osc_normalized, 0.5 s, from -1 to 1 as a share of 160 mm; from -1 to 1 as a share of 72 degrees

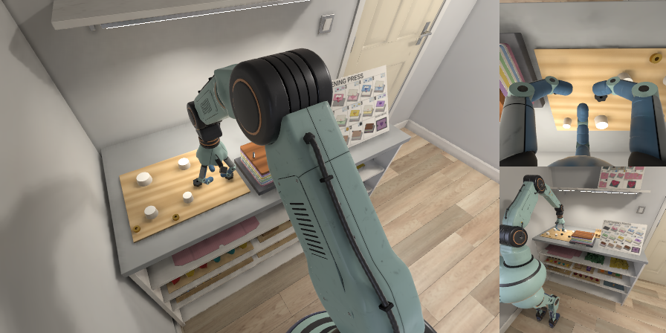R 561 39 969, 1 -1 -100, 48 88 0, 33, tips 0 -25 133, 21 12 132, -21 12 133. Base. Head -27 46. Camera 41 174 1561, 62 -31 -72, -45 -89 0

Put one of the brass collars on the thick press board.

[-0.130, 0.731, -0.189, 0.005, 0.002, 0.006, 0.53, 0.000, 0.000, 0.000, 0.000, 0.000, 0.000, 0.000, 0.000, 0.000, 0.000, 0.000, 0.000, 0.000, 0.000]
